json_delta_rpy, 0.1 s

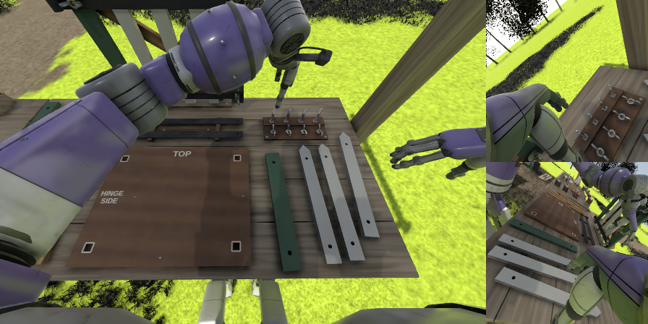R 314 -430 991, 0 0 -100, 27 96 0, 96, tips 15 -12 123, 21 106 124, 4 106 125, -13 107 122. L 561 -121 1017, 0 0 -100, -92 38 0, 95, tips 15 9 124, 24 -100 125, 6 -103 125, -10 -40 66. Base. Head 0 60. Camera 137 0 1333, 50 0 -87, 0 -100 0

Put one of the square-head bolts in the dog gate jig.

{"left": {"position": {"x": 11.8, "y": 0.7, "z": -15.6}, "grip": 0.77, "thumb": {"thumb_x": 0.0, "thumb_y": -4.3, "thumb_z": 0.1}, "index": {"index_x": 0.0, "index_y": 3.0, "index_z": 0.1}, "middle": {"middle_x": 0.0, "middle_y": 3.3, "middle_z": 0.0}}}
